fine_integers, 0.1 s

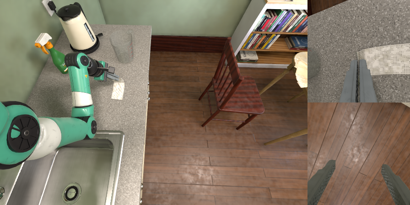R 347 -194 698, 0 0 -100, 0 100 0, 80. L 186 560 975, 43 25 -87, -35 -84 -41, 2. Base. Head 71 62. Camera 220 61 1575, 15 45 -88, 95 -32 0
34738,-19376,69762,1,-31405,23,8000,18602,55994,97464,-26663,6240,-5363,234,0,0,0,12475,10819

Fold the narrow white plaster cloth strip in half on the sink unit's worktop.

34727,-19382,69752,1,-31410,1,8000,18083,54950,97589,-26080,6341,-5464,0,-23,-13,5,12459,10824
